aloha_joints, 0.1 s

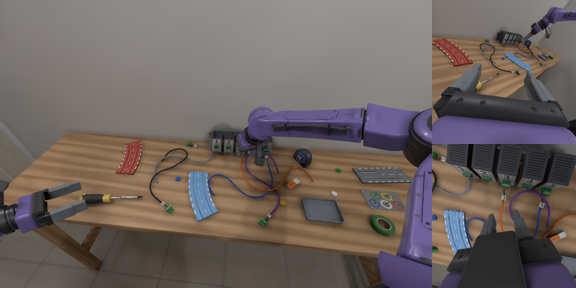R joints 127 47 43 101 -70 -63 66, 593 -268 912, 38 -2 -93, -1 -100 1, 40. L joints 138 65 9 98 46 -62 82, 529 280 941, 38 -90 -22, -89 -42 19, 94. Torso joints 691. Base. Camera 131 -22 1414, 72 -20 -67, -27 -96 0
[2.401, 1.127, 0.160, 1.711, 0.808, -1.083, 1.425, 1.00, 2.209, 0.822, 0.752, 1.760, -1.221, -1.091, 1.153, 0.42, 0.691, 0.000, 0.000, 0.000]

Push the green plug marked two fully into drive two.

[2.402, 1.128, 0.159, 1.712, 0.807, -1.082, 1.424, 1.00, 2.228, 0.897, 0.765, 1.819, -1.199, -1.111, 0.929, 0.42, 0.691, 0.000, 0.000, 0.000]
